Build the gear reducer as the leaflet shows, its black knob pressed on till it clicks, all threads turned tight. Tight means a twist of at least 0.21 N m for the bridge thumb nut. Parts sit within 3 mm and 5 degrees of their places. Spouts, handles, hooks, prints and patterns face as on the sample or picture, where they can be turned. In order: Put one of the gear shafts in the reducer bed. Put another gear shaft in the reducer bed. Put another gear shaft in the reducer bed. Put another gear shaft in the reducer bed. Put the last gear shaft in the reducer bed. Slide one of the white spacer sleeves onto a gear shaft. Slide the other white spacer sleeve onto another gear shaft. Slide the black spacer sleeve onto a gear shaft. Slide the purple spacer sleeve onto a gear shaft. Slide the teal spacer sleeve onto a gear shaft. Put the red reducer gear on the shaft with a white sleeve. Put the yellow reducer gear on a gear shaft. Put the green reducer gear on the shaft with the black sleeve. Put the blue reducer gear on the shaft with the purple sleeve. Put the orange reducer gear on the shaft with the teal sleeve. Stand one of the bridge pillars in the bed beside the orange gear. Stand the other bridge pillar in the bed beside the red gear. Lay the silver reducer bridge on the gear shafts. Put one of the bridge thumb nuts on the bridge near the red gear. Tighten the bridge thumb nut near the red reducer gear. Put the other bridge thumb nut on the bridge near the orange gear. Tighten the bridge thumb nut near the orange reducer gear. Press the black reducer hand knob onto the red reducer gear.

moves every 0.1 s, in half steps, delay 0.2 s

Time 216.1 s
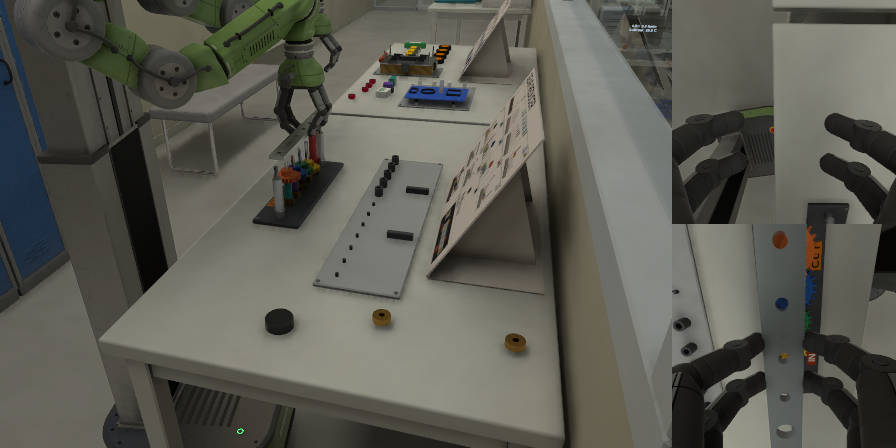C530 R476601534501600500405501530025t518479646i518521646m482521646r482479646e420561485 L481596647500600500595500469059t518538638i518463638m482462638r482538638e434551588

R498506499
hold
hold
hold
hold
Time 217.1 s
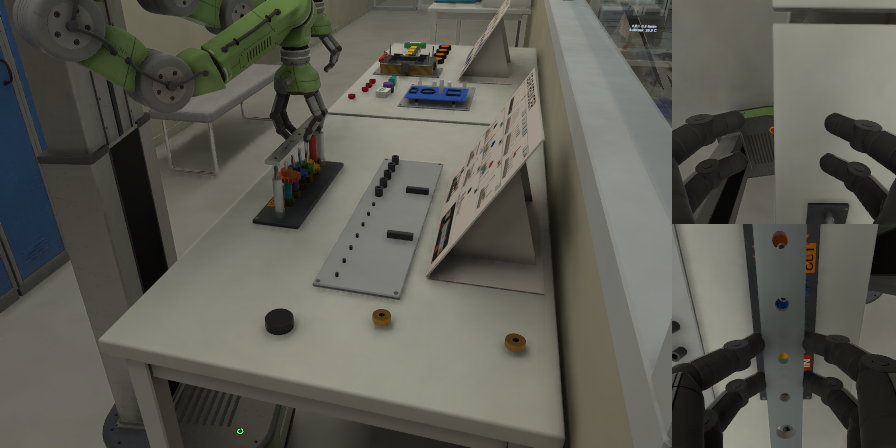C530 R475604534500600500404500529025t518479646i518521646m482521646r482479646e420562485 L481597647500600500595500469059t518538638i518463638m482462638r482538638e434551588

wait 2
R496504498
R496512500
R498514499501502498500
R498512499
R498514499
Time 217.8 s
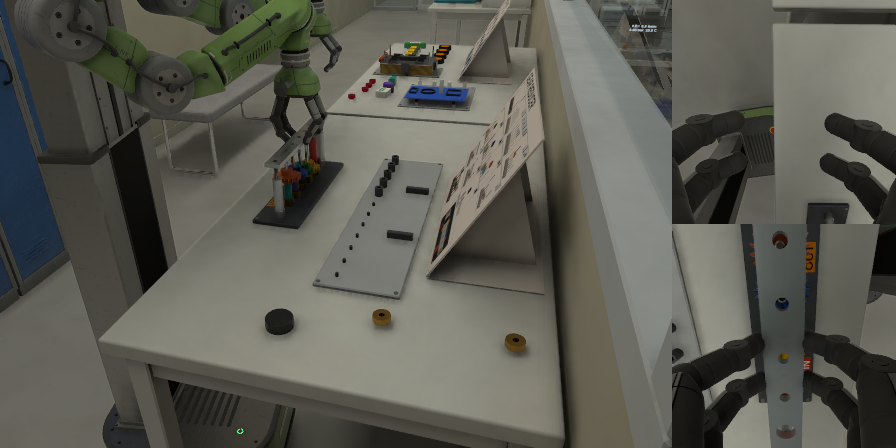C530 R475606534500600500404500529025t518479646i518521646m482521646r482479646e419562484 L481597647500600500595500469059t518538638i518463638m482462638r482538638e434551588

R498516499
R497518497
R497518497
R498516499
R498512499
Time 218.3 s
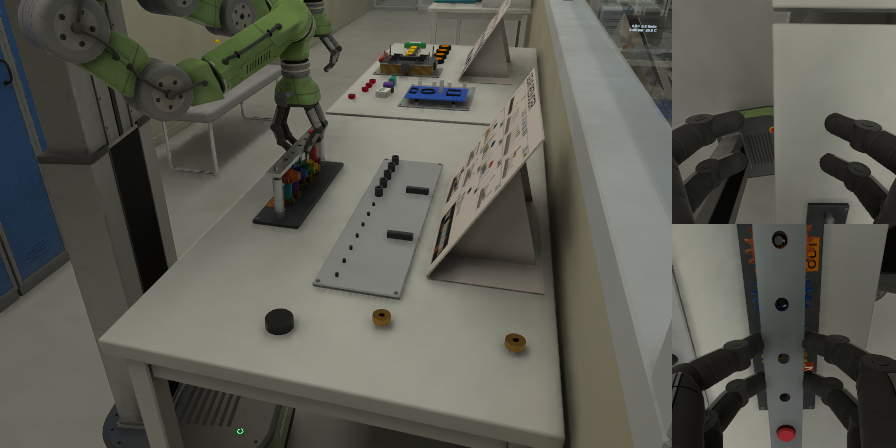C530 R475611534500600500405500530025t518479646i518521646m482521646r482479646e419565484 L481597647500600500595500469059t518538638i518463638m482462638r482538638e434551588

R496506498
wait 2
R499500497t500513495i500480492m500479492r500520492
Rt500501500i500499500m500499500r500501500
Rt500499500i500501500m500501500r500499500
Rt500499500i500501500m500501500r500499500
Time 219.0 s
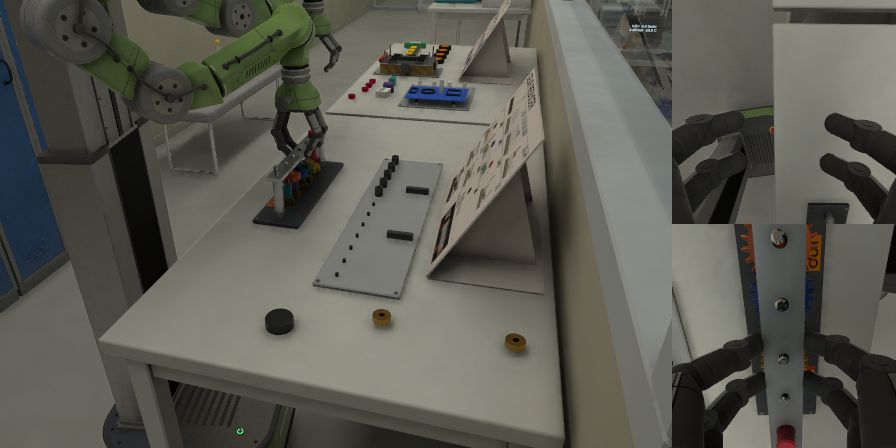C530 R475613534500600500405500530026t518479646i518521646m482521646r482479646e419566484 L481597647500600500595500469059t518538638i518463638m482462638r482538638e434551588

Rt500498500i500501500m500501500r500499500
R496496498t500498500i500502500m500502500r500498500
R497482497t500493500i500507500m500508500r500493500
R501466494t500498500i500502500m500503500r500497500
R504454482500498500500t500501500m500501500r500499500
R506452468t500502500r500502500
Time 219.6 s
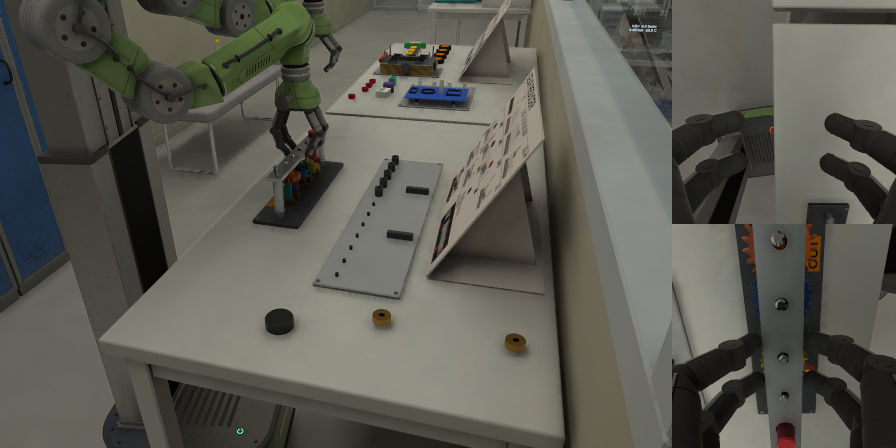C530 R475611534500600500405500530038t518472646i518527646m482527647r482473647e419565484 L481597647500600500595500469059t518538638i518463638m482462638r482538638e434551588

R513466449500498500500
R520484432500496500500
R523500427
R523512427498496499500
R521518430
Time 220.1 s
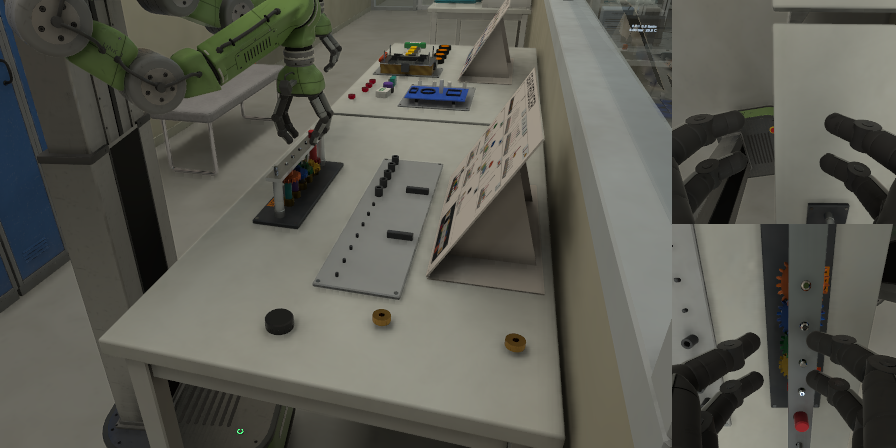C530 R479602523500600501404500527036t518474646i518526646m482527647r482474647e417561481 L481597647500600500595500469059t518538638i518463638m482462638r482538638e434551588

R518516436498498499500
R514514445500498500500
R512512450500498500500
R516516441498496499500
R522520424498496499500
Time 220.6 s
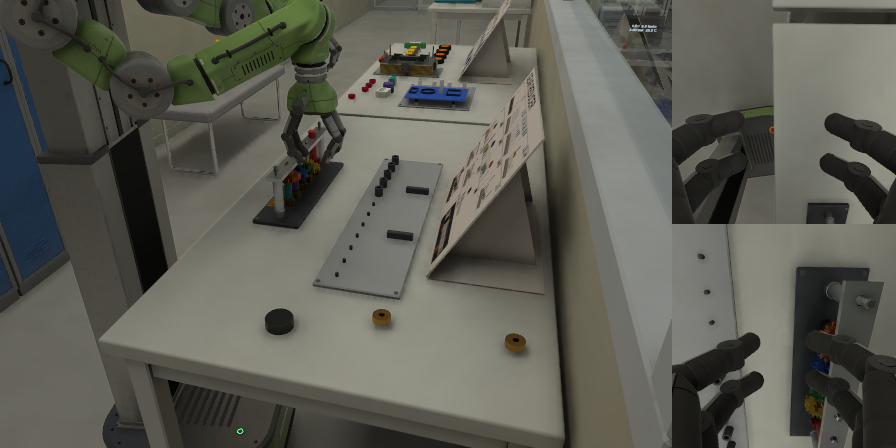C530 R485606505500600501403500525036t518474646i518526646m482526647r482474647e414562478 L481597646500600500595500469059t518538638i518463638m482462638r482538638e434551588

R528524410498496499500
R532526402498496499500
R531526400498494499500
R531526398498494499500
R531526398498496499500
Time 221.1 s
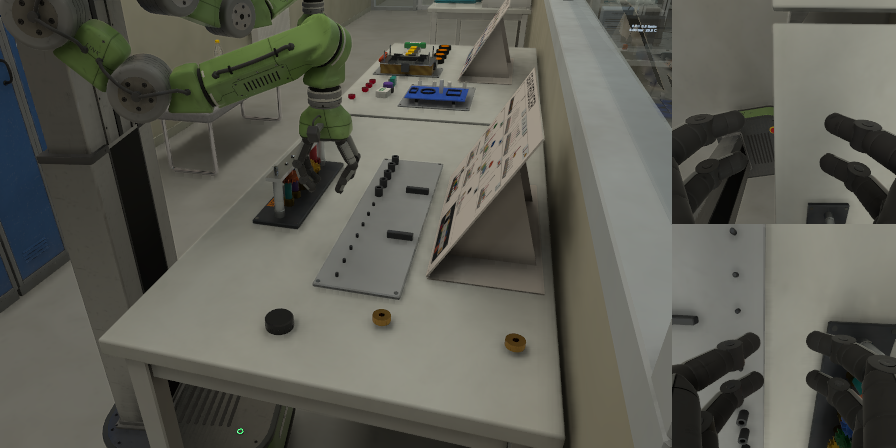C530 R492613481500600500402500521036t518474646i518526646m482526647r482474647e417563477 L481597646500600500595500469059t518538638i518463638m482462638r482538638e434551588

R531526400499496497500e536494484
R531524400499494497500e540492479
R531524400e545498474
R531526398498496499500
R532526400498494499500
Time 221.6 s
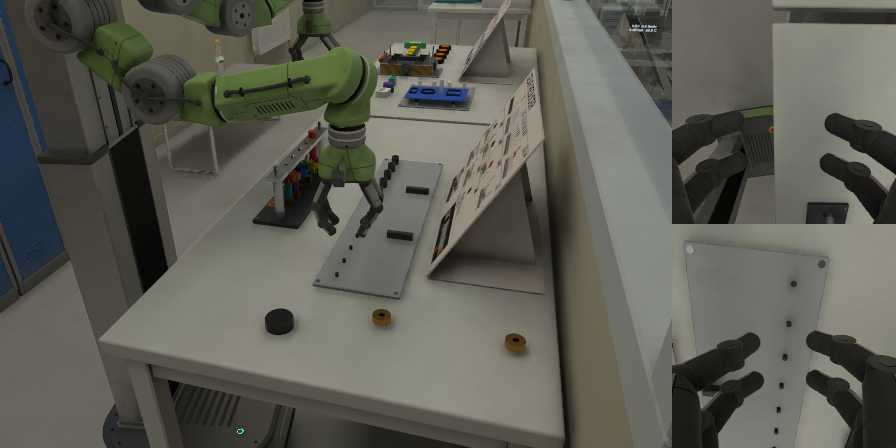C530 R501620454500600501401500516036t518474646i518526646m482526647r482474647e428562472 L481597646500600500595500469059t518538638i518463638m482462638r482538638e434551588

R529522408
R525520417496496498500
R522516433
R517510448499496497500
R510506463
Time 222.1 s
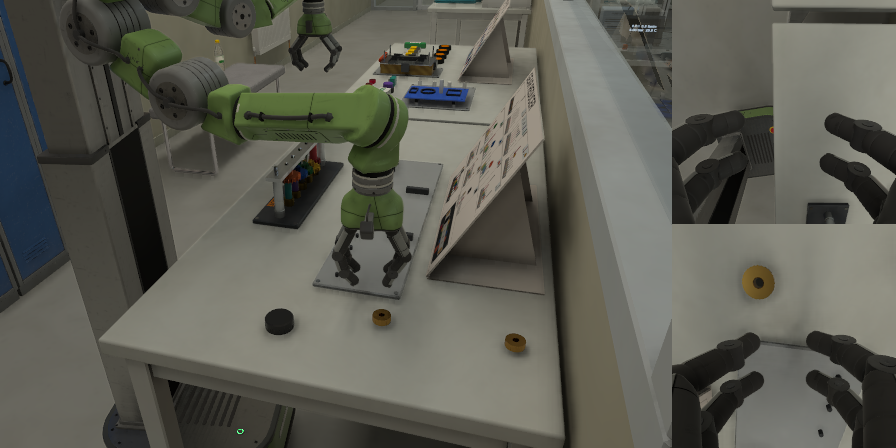C530 R509627429499600501401499512036t518474646i518526646m482526647r482474647e441561462 L481596646500600500595500469059t518538638i518463638m482462638r482538638e433551588

R507504475
R503502488
hold
hold
hold
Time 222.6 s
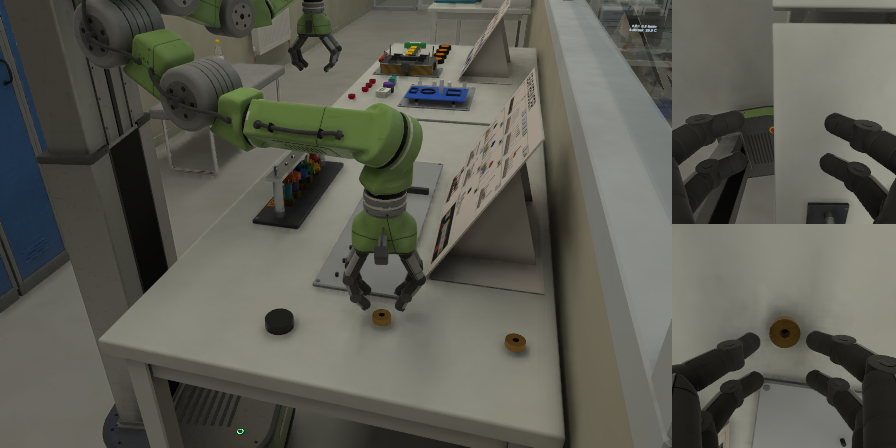C530 R512629421500600501401500510036t518474646i518526646m482526647r482474647e444560458 L481596646500600500595500469059t518538638i518463638m482462638r482538638e433551588

hold
hold
R499500502
hold
hold
hold
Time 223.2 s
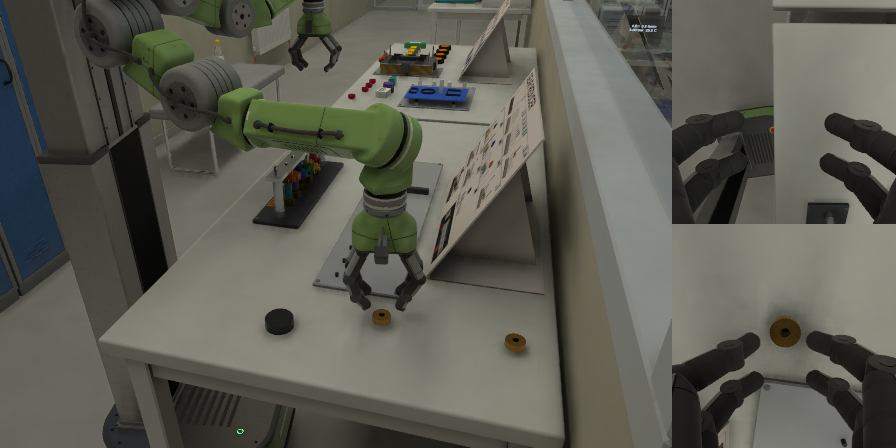C530 R512629422500600500401500510036t518474646i518526646m482526647r482474647e444560458 L481596646500600500595500469059t518538638i518463638m482462638r482538638e433551588

R498506499499500502500
R496514500
R496520500
R497520501t500502500i500498500m500497500r500503500
R498516499t500507500i500492500m500491500r500508500
R498512499t500511500i500489500m500488500r500512500
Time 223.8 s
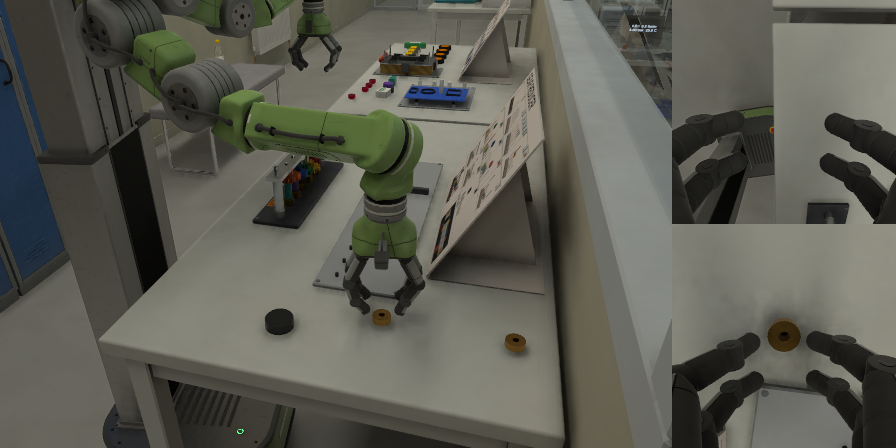C530 R512633422499600500401499510036t518474646i518526646m482526647r482474647e445561458 L481596646500600500595500469059t518538638i518463638m482462638r482538638e433551588

R498506499t500505501i500495500m500495500r500504500
Rt500501499i500495498m500496498r500504498
Rt500504497i500490495m500493496r500507496
Rt500507496i500488495m500490495r500510495
Rt500508497m500493497r500507497
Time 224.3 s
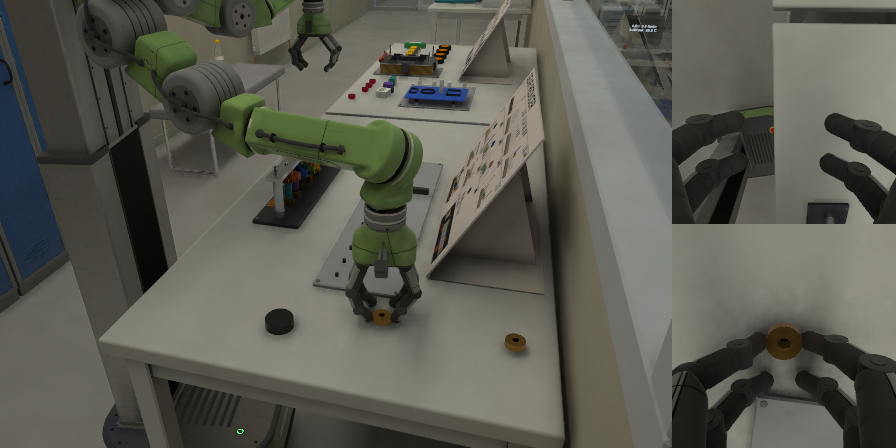C530 R512635421499600500401500510024t518479647i518520646m482516646r482484646e445562458 L481596646500600500595500469059t518538638i518463638m482462638r482538638e433551588

Rt500510497i500489497m500495499r500505499
hold
hold
Rt500508498i500488496
hold
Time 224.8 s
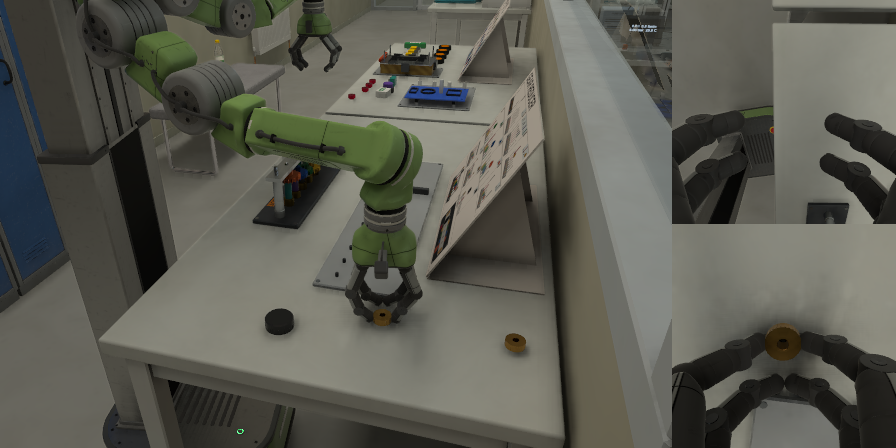C530 R512635421500600500401500510023t518481646i518519646m482507643r482493642e445562458 L481596646500600500595500469059t518538638i518463638m482462638r482538638e433551588

hold
R497490503
R496480509
R494472528
R488468550
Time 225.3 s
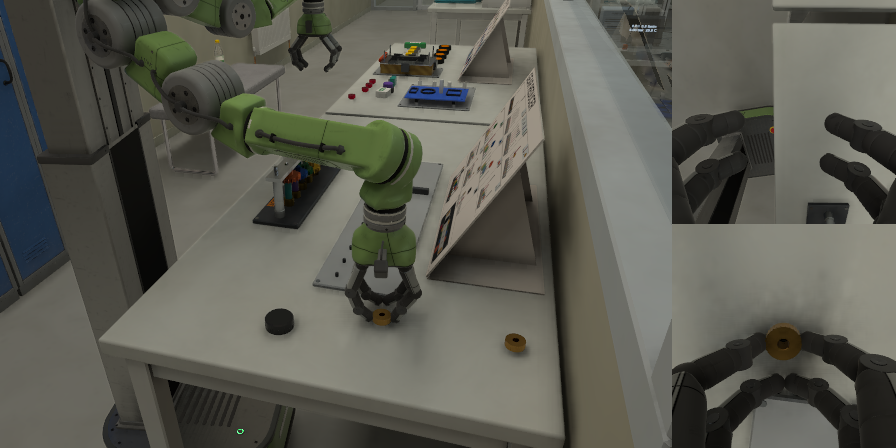C530 R512634422500600500401500510023t518481646i518519646m482507643r482493643e444561459 L481596646500600500595500469059t518538638i518463638m482462638r482538638e433551588

R486470564500498500500
R486478568
R487484562
R488488554
R488486565
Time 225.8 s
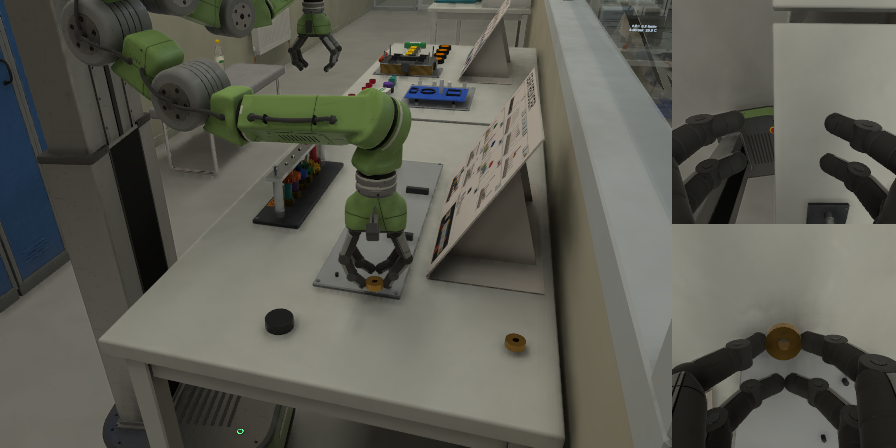C530 R509627435500600499400500509023t518481646i518519646m482507643r482493643e438562465 L481596646500600500595500469059t518538638i518463638m482462638r482538638e433551588

R484482583
R482478597500498500500
R479478605
R478478606502498501500
R479478605
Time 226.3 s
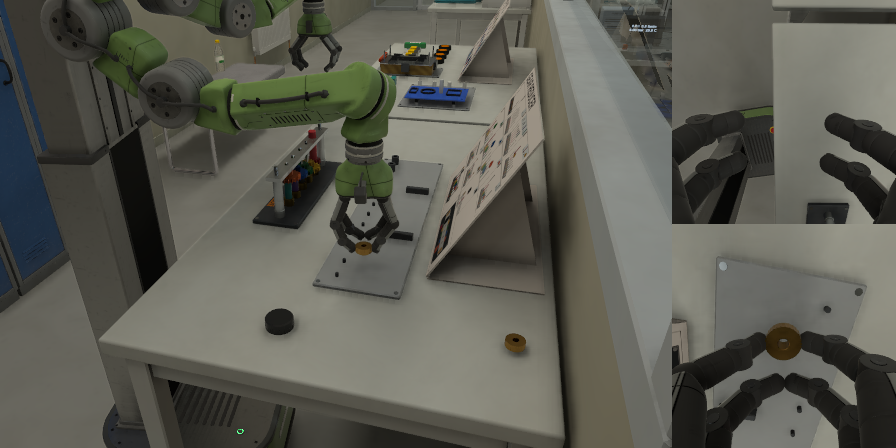C530 R506623456500600499400500509023t518481646i518519646m482507643r482493643e430563473 L481596646500600500595500469059t518538638i518463638m482462638r482538638e434551588

R480478605502498501500
R481480604
R481478604
R479476605503498499500
R478478606
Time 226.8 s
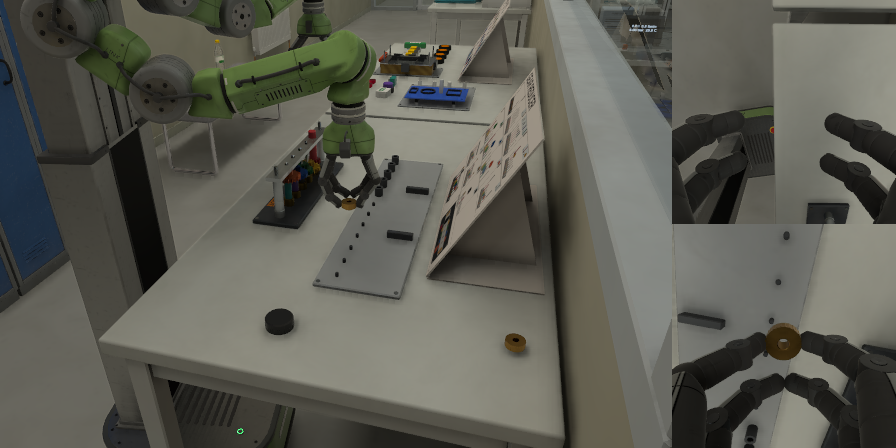C530 R500617485500600499400500507023t518481646i518519646m482507643r482493643e424563478 L481597646500600500595500469059t518538638i518463638m482462638r482538638e434551588

R479478605
R480476605502498501500
R480478605
R480478605
R481478604502498501500
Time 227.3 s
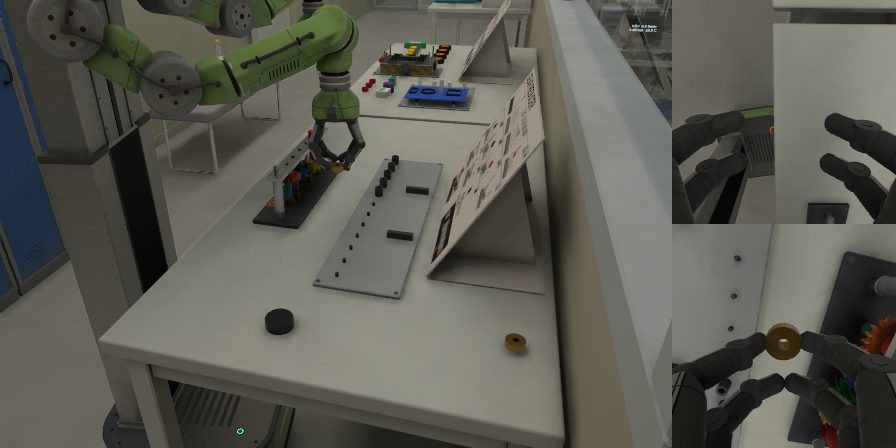C530 R494610517500600499400500506023t518481646i518519646m482507643r482493643e427562485 L481597646500600500595500469059t518538638i518463638m482462638r482538638e434551588

R481478599
R482478593
R484480578
R486484564e514484533
R489488552503498499500
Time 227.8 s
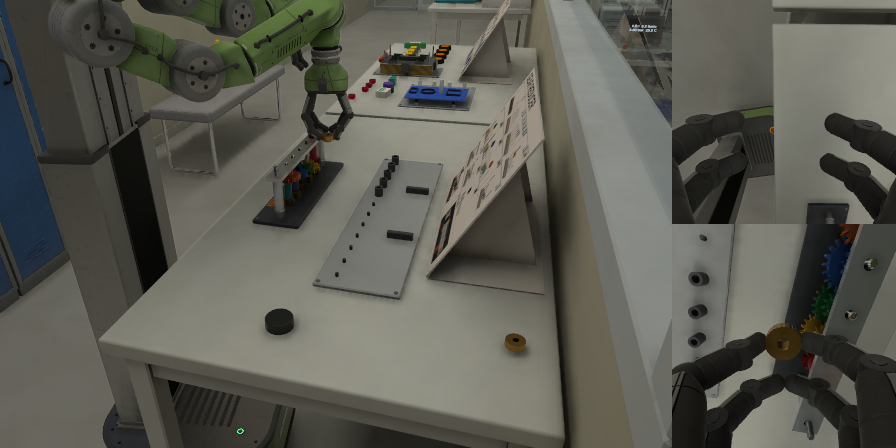C530 R490605542500600499400500505023t518481646i518519646m482507643r482493643e432559495 L481597647500600500595500469059t518538638i518463638m482462638r482538638e433551588

R488488550
R486488564
R485488577
R488494560
R492500536
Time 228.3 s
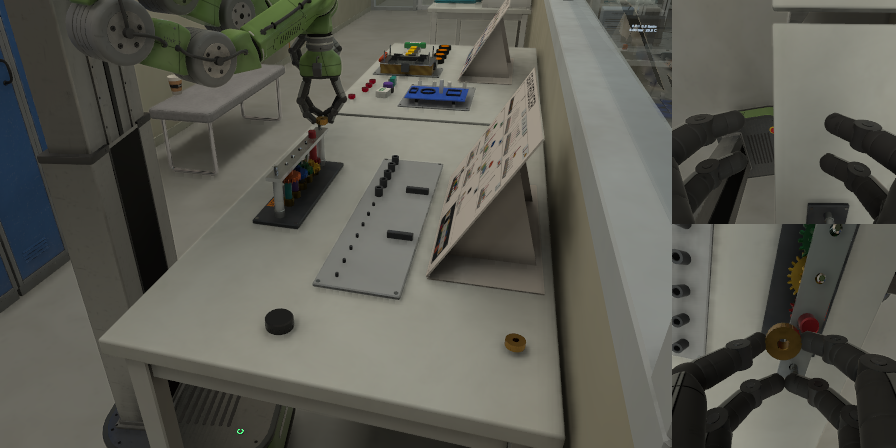C530 R486602562500600499400500504023t518481646i518519646m482507643r482493643e437555507 L481596646500600500595500469059t518538638i518463638m482462638r482538638e433551588

R494504517502498501500
R497504503
R497502497
hold
hold
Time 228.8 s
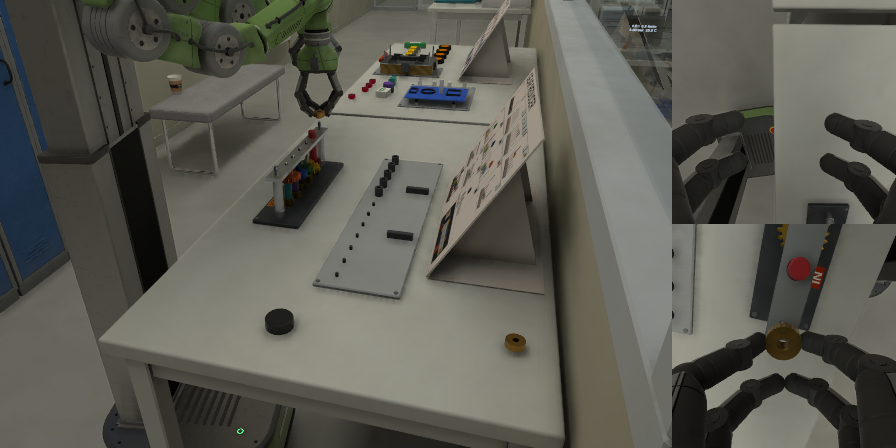C530 R485603570500600500400500503023t518481646i518519646m482507643r482493643e438555511 L481597647500600500595500469059t518538638i518463638m482462638r482538638e433551588

hold
hold
hold
hold
Rt500509497i500488497
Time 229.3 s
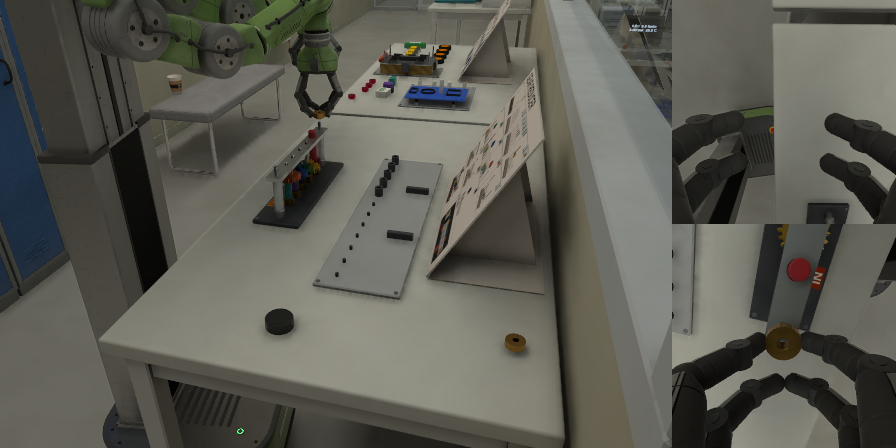C530 R485603570500600500400500503023t518481646i518519646m482507643r482493643e438555511 L481597647500600500595500469059t518538638i518463638m482462638r482538638e433551588

hold
R499500497
R499506497503502499500
R497512497
R497512497
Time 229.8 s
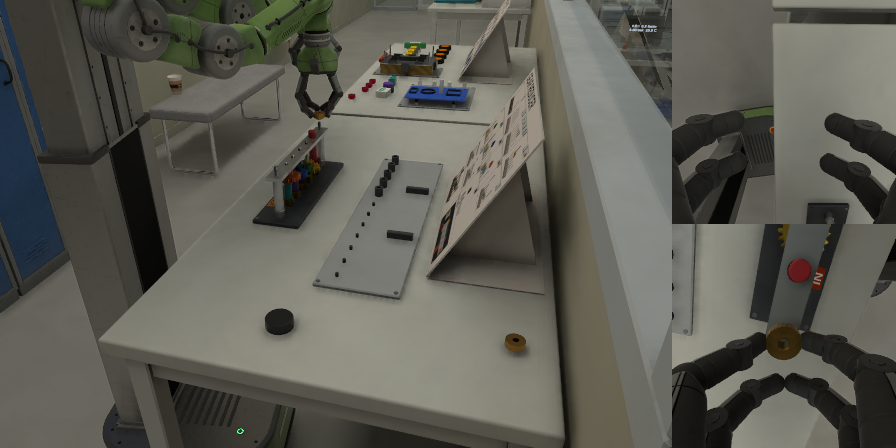C530 R485603570500600500400500504023t518481646i518520647m482507643r482493643e438555510 L481597647500600500595500469059t518538638i518463638m482462638r482538638e433551588

R497512497
R497514497
R498514499
R498512499
R498510499
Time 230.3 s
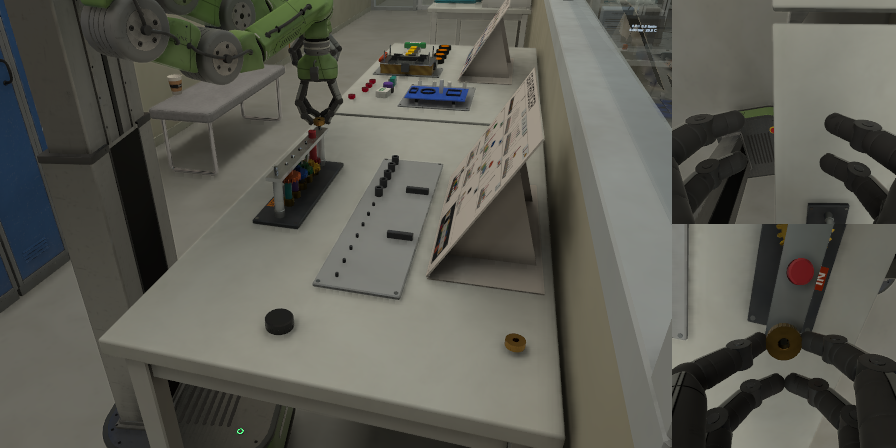C530 R485608569500600501400500504023t518481646i518520647m482507643r482493643e437557509 L481597647500600500595500469059t518538638i518463638m482462638r482538638e433551588

hold
hold
R502500496500524500500
R506498496498554499500t500509496i500486495m500498499r500502499
R510498493498580499500
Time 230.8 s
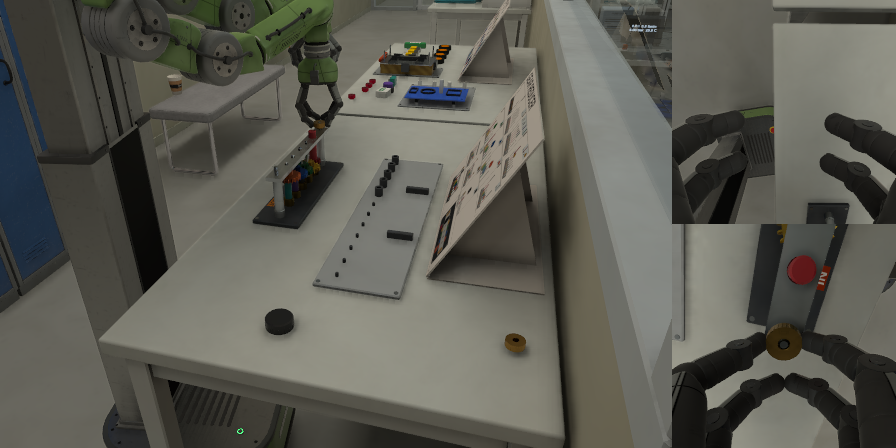C530 R485609570500600501400500506022t518481646i518520647m482507643r482493643e437558509 L481597646500600500595500469059t518538638i518463638m482462638r482538638e433551588

R511500490500598500500
R510498487502606501500m500498499r500502499
R509498484500608500500
R507498484500608500500
R504498482500608500500
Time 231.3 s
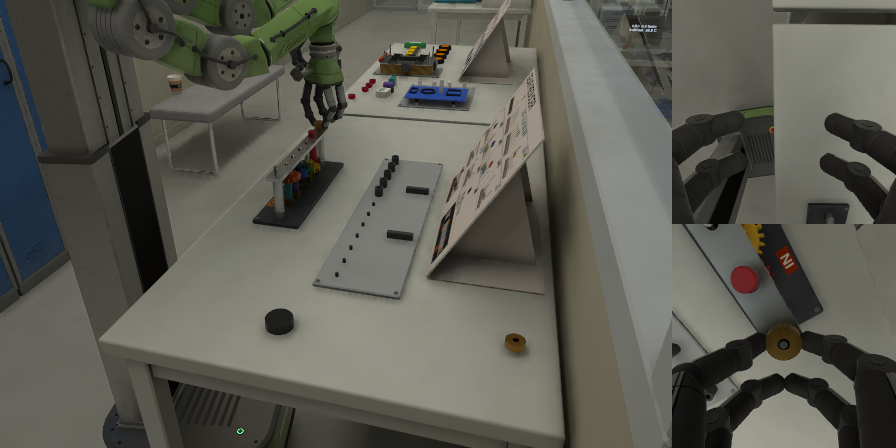C530 R488609568500600500438500579022t518481646i518519646m482507642r482493642e439560510 L481597647500600500595500469059t518538638i518463638m482462638r482538638e433551588

R500498480500608500500
R498500481500608500500
R493500481500608500500
R490498482498604499500
R491498487500586500500
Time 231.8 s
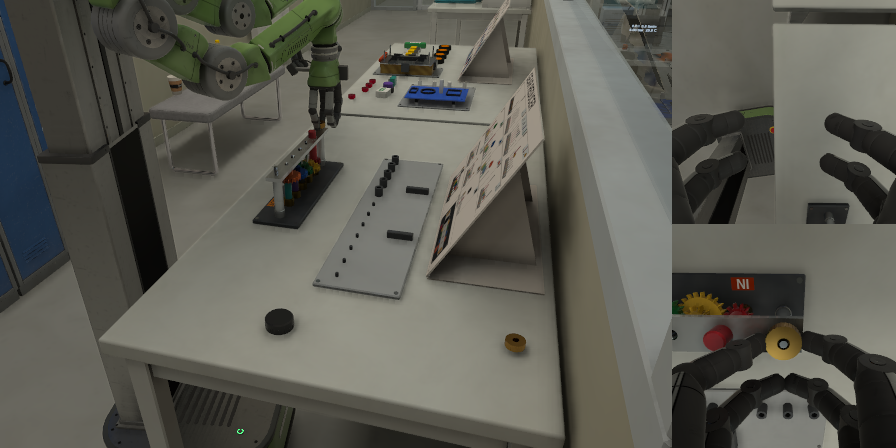C530 R489609563500600501545499589022t518481646i518519646m482507642r482493642e438565507 L481597647500600500595500469059t518538638i518463638m482462638r482538638e433551588

R492500490500564500500t500507498i500489497
R494500495500534500500t500503499i500496499m500499500r500501500
Rt500499500i500501500m500501500r500499500
R498498499500498500500t500499500m500502500r500498500
R498498499500492500500t500498500i500502500m500502500r500498500
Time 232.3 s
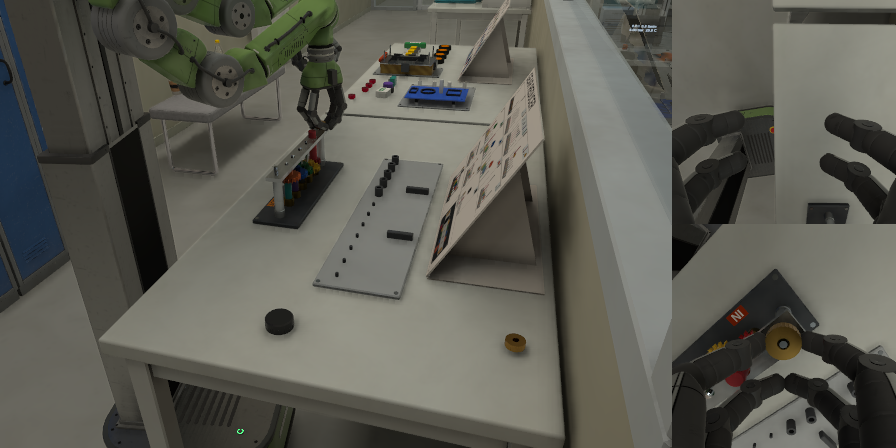C530 R487609561500600500582499557024t519480646i518520647m482507642r482493642e437567506 L481597647500600500595500469059t518538638i518463638m482462638r482538638e433551588

R499496502500474500500m500502500r500498500
R498494508500452500500
R495494511500424500500t500501500m500504501r500496501
R492496512500404500500m500509503r500492503
R489498510500396500500m500510503r500490503
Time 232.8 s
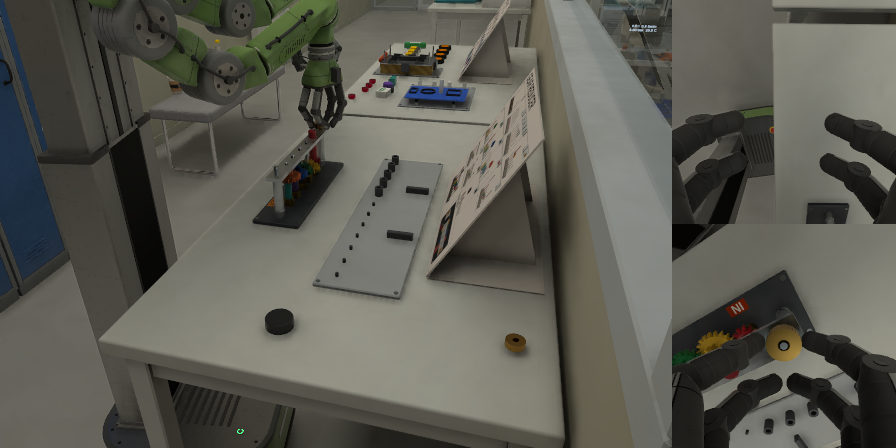C530 R488608563500600500556500583028t519478646i518522647m482510643r482490642e438565507 L481597647500600500595500469059t518538638i518463638m482462638r482538638e433551588

R488498508500396500500t500499501m500508503r500492503
R488498503500396500500m500505502r500494502
R489500499500394500500m500503501
R493500497501394498500
R497498497500396500500
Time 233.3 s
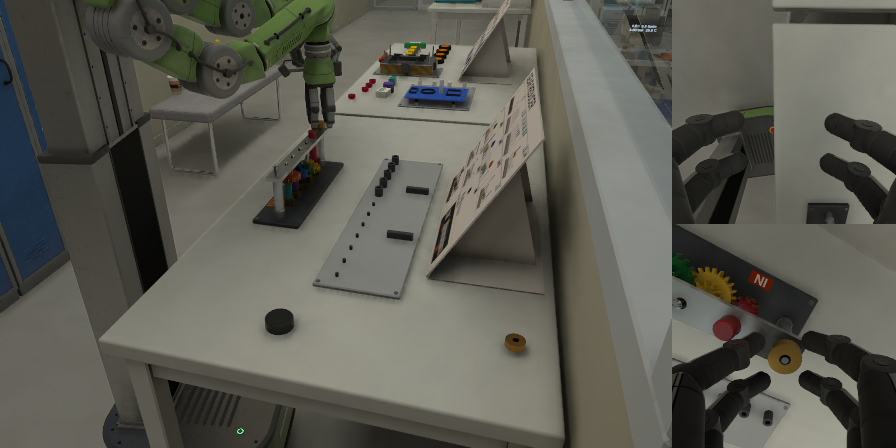C530 R485608565500600500471500596028t519478647i518522647m482520646r482480646e437563508 L481597647500600500595500469059t518538638i518463638m482462638r482538638e433551588

R498498499500396500500
R498498499500396500500
R497500497500394500500
R496498498500394500500t500504500i500497500m500497500r500503500
R498498499501396498500t500506500i500495500m500495500r500505500
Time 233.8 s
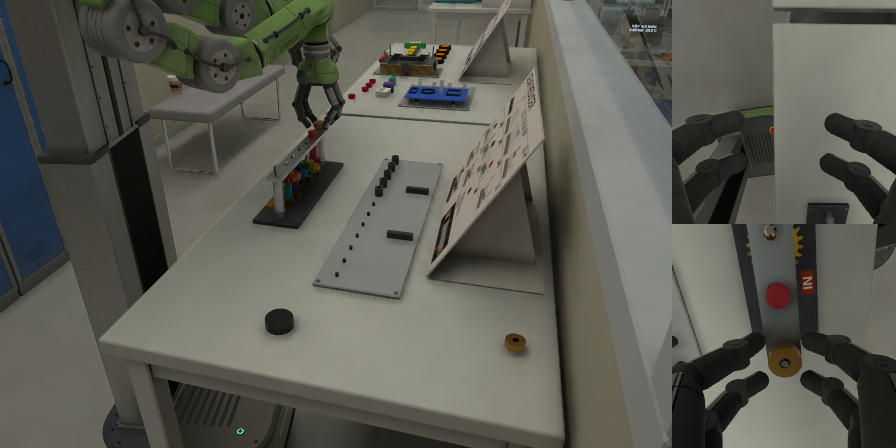C530 R485608565500600500401500517028t519478647i518522647m482522647r482479647e436560507 L481597647500600500595500469059t518538638i518463638m482462638r482538638e433551588

R499498497501396498500t500506500i500495500
R499498497500394500500t500502499i500498499m500498499r500502499
R496500498500394500500t500505498i500493498m500493498r500507498
R498502499500396500500t500501500i500498500m500498500r500502500
R498502499500396500500t500503499i500496499m500497499r500503499
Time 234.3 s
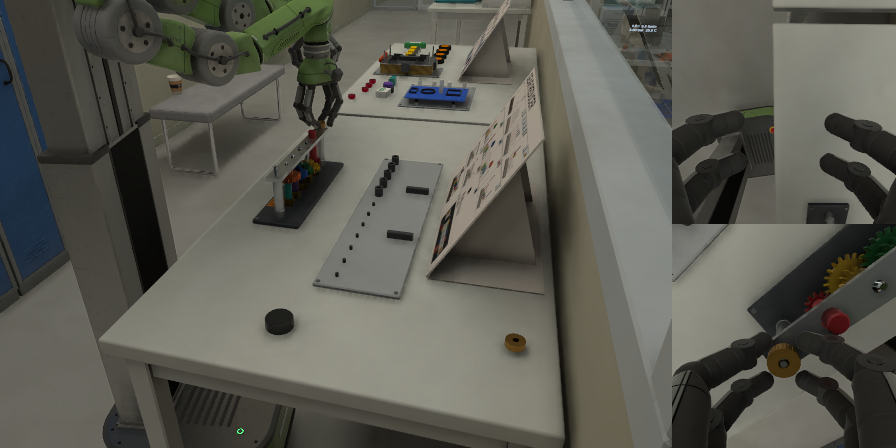C530 R485608565500600500425500433017t519484646i518517646m482517646r482483646e436557506 L481597647500600500595500469059t518538638i518463638m482462638r482538638e433551588

R497502497501394498500t500506498i500492497m500493497r500507497
R497502497501398498500t500501501i500499501m500499501r500501501
R496500498500416500500t500502502i500499502m500499502r500498502
R498500499500436500500t500501502i500500502m500500502r500495502
R499500497500464500500t500505500i500496500m500497500
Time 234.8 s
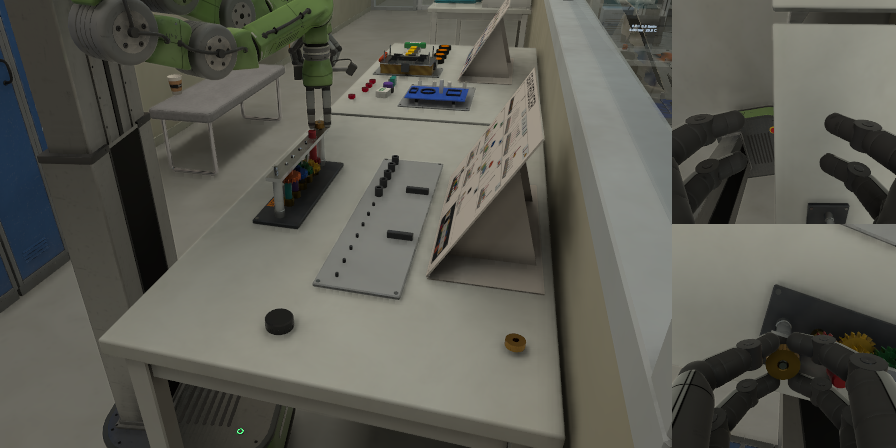C530 R485609565500600500519500402008t519488646i518512646m482512646r482487646e435553506 L481597647500600500595500469059t518538638i518463638m482462638r482538638e433551588

Rt500506500i500495500m500495500r500498500
Rt500506500i500495500
R496498498i500496500m500495500
Rt500502499i500499500m500498500r500501500
Rt500506497i500493497m500493497r500507498
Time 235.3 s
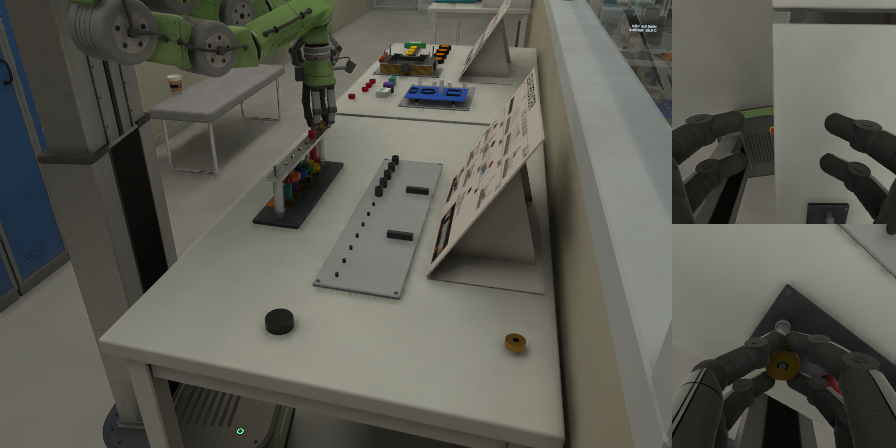C530 R485609565500600500534500406000t519494648i518508647m482509647r482484647e435553506 L481597647500600500595500469059t518538638i518463638m482462638r482538638e433551588

Rt500510495i500488494m500488494r500512496e496482498
R495500496t499512494i500485492m500485492r500514494e497484497
Rt499512494i500485492r500511495
Rt499511495i500487494m500490495r500508497
Ri500485493m500489495r500509496
hold
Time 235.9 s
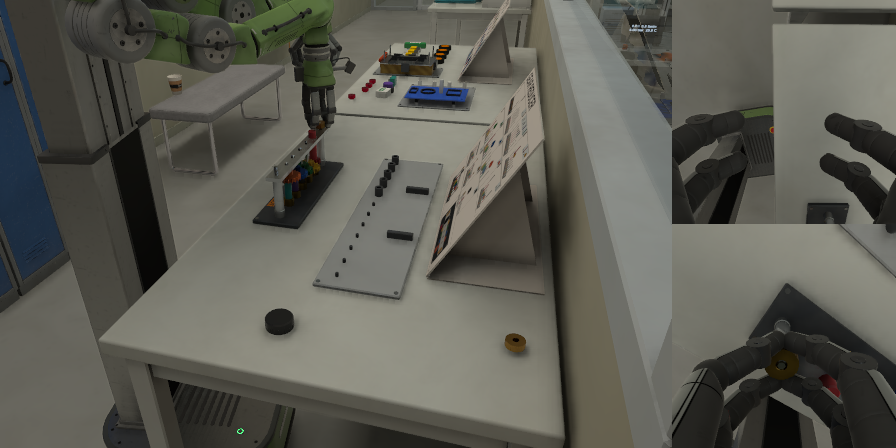C530 R485609565500600500534500406000t519495647i518506646m482504645r482491644e435551505 L481597647500600500595500469059t518538638i518463638m482462638r482538638e433550588

R496498498500512500500t499511495
R496498498500536500500
R496496498500562500500
R496498498500584500500
R496498498500596500500
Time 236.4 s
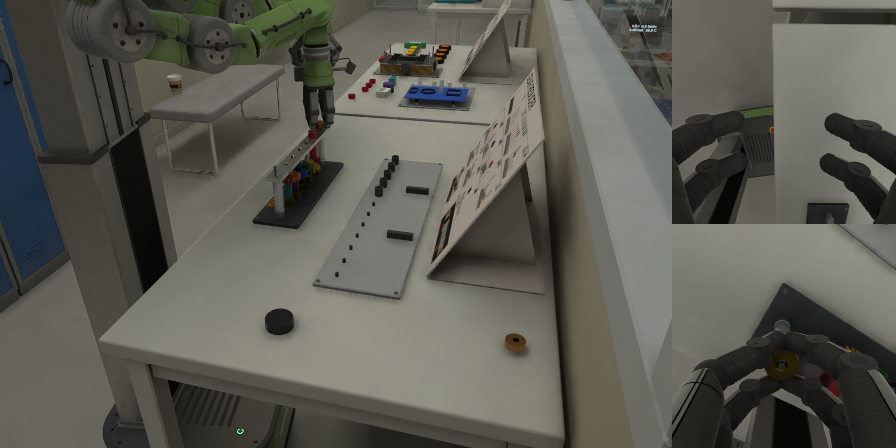C530 R485609565500600500516500401000t519495647i518506646m482503645r482491644e435552506 L481597647500600500595500469059t518538638i518463638m482462638r482538638e433550588

R496498498500602500500
R498498499500602500500
R499498497501602498500
R499498497501602498500
R499498497500602500500
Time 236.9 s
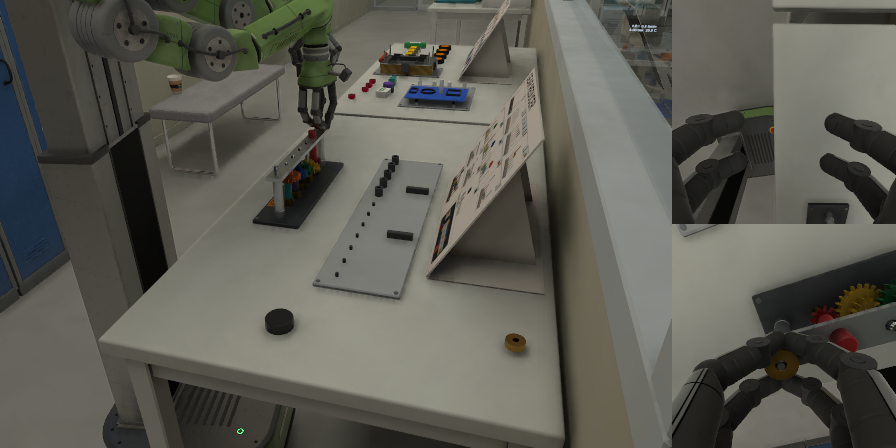C530 R485609565500600500439500421000t519495647i518506646m482503645r482491644e435555506 L481597647500600500595500469059t518538638i518463638m482462638r482538638e433550588

R500496496500602500500
R500496496500602500500
R500498496500600500500
R500498496500600500500
R499496493500602500500
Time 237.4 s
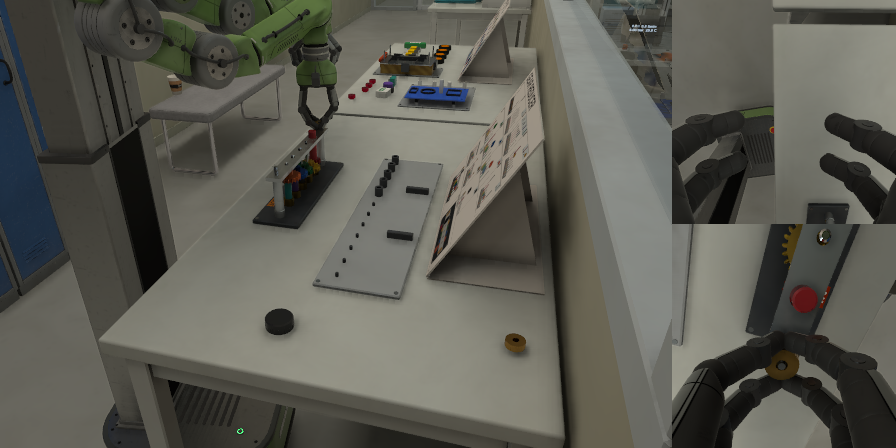C530 R484609565500600500400500506000t519495647i518506646m482503645r482491644e435559506 L481597647500600500595500469059t518538638i518463638m482462638r482538638e433550588

R499496493500602500500
R498498495500602500500
R496498494501602498500t499511495
R497498492501602498500
R496498494500602500500
